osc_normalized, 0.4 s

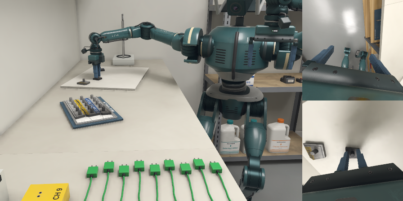R 104 -748 37, 0 0 -100, -99 -11 0, 24. L 481 129 226, 0 0 -100, 0 -100 0, 110. Base. Camera 1433 73 391, -89 -33 -31, -35 94 0

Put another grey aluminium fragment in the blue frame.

[0.002, 0.000, -0.003, -0.008, 0.011, -0.013, 1.00, 0.000, 0.000, 0.000, 0.000, 0.000, 0.000, -1.00, 0.000, 0.000, 0.000]
